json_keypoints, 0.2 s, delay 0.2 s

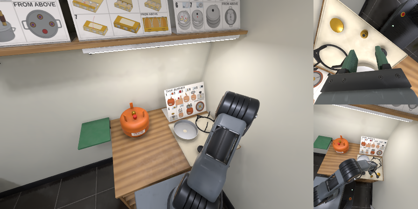R 315 -398 158, -16 -17 -97, -72 69 0, 48. Base. Camera 20 140 842, 72 -23 -66, -31 -95 0
{"arm": {"points": [334.3, -377.9, 274.9, 340.0, -421.5, 158.2, 290.9, -374.4, 158.0]}, "base": [0.0, 0.0, 0.000]}

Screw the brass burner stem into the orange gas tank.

{"arm": {"points": [323.9, -394.2, 238.6, 326.9, -439.7, 122.5, 280.0, -390.5, 121.9]}, "base": [0.2, 0.0, 0.000]}
